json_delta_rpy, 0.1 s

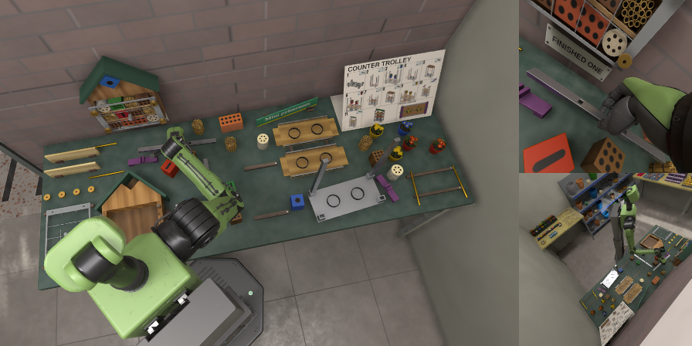R 527 -353 75, 6 -3 -100, 83 -55 7, 11, tips 15 33 124, 22 60 125, 3 59 124, -10 35 62. Base. Camera -203 -139 1381, 28 -26 -92, -69 -72 -1

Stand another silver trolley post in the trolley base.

{"arm": {"position": {"x": -1.5, "y": 1.6, "z": 4.3}, "rotation": {"roll": 0.0, "pitch": -0.7, "yaw": 0.0}, "grip": 0.00}}
